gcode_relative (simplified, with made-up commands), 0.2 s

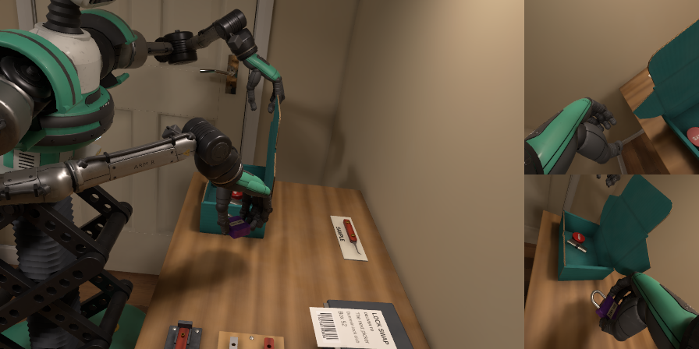R 443 -229 97, 1 0 -100, 64 76 1, 33, tips 16 21 124, 21 70 125, 4 67 125, -12 63 122, -28 64 109. L 482 188 203, 0 0 -100, -100 0 0, 30, tips 15 -25 125, 21 -69 125, 4 -69 125, -12 -70 122, -27 -72 110. Base. Camera 436 -917 532, 6 90 -43, 99 0 12

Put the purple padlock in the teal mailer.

T1 G91 G1 X-23.4 Y37.3 Z5.1 A0.0 B0.3 C-0.3 S18.2
T2 G91 G1 X0.0 Y0.0 Z0.0 A0.0 B0.0 C0.0 S29.4
